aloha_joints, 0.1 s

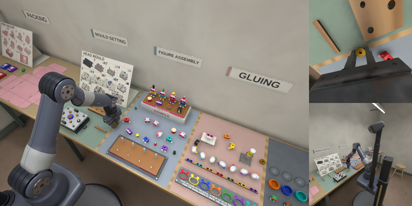R joints 3 50 87 0 43 -85, 525 -21 815, 0 0 -100, 99 -14 0, 29. Torso joints 491. Base. Camera 48 -525 1736, 61 29 -74, 43 -90 0
[0.047, 0.866, 1.525, 0.006, 0.752, -1.484, 0.26, 0.491, 0.000, 0.000, 0.000]

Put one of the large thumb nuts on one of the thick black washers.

[0.037, 0.841, 1.531, -0.004, 0.766, -1.483, 0.00, 0.491, 0.000, 0.000, 0.000]
